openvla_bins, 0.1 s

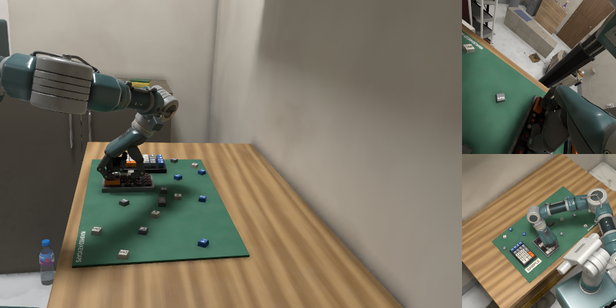R -280 68 1079, -1 95 33, -97 6 -23, 22, tips 17 20 107, 17 72 106, 6 43 74, -10 40 66, -22 39 60. Base. Camera 463, 9 -94 -32

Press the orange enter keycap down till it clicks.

128 128 128 128 128 128 61 128 128 128 128 128 128 128 128 128 128 128 128 128 128 128 128 128 128
